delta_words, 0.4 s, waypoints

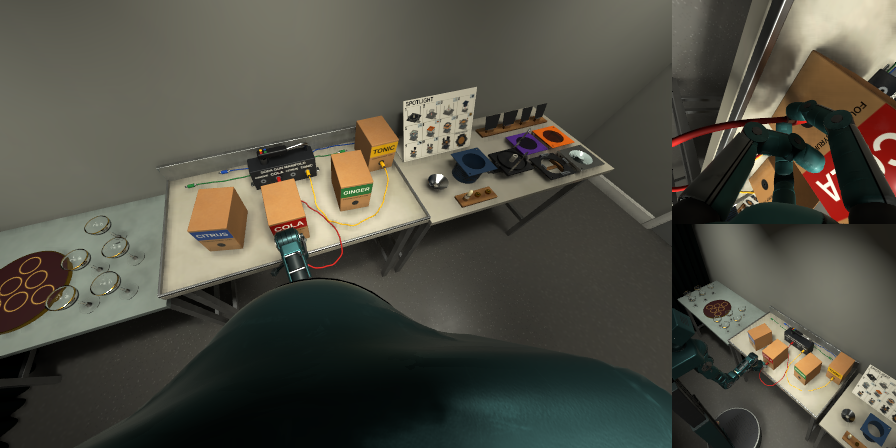R -162 807 389, -17 77 62, -21 -64 74, 19, tips 0 30 105, 10 6 152, -11 6 152. Base. Camera 1706, 0 86 52, 100 0 0

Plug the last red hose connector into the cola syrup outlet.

R left 6 up 3 away 17 tipaway 1 tipleft 1 close 14t500500500i486492492m515492492 B500500500
